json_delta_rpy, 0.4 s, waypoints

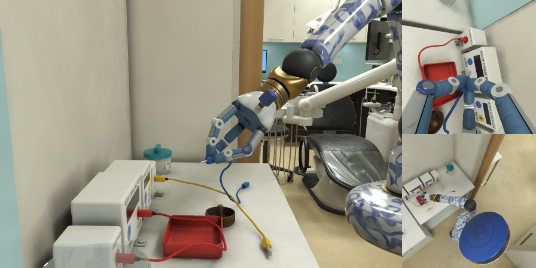R 519 363 1084, 60 51 -61, 79 -48 38, 5, tips 0 -14 145, 3 2 144, -12 7 146. Base. Camera 384 1070 1269, 21 -96 -20, -98 -22 0

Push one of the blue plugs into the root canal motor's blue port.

{"arm": {"position": {"x": 20.2, "y": 16.2, "z": -14.1}, "rotation": {"roll": 0.9, "pitch": -1.3, "yaw": -11.6}, "grip": 0.00, "thumb": {"thumb_x": 0.0, "thumb_y": 7.4, "thumb_z": -3.8}, "index": {"index_x": -0.4, "index_y": -0.9, "index_z": -0.5}, "middle": {"middle_x": 6.4, "middle_y": -7.9, "middle_z": -4.9}}}
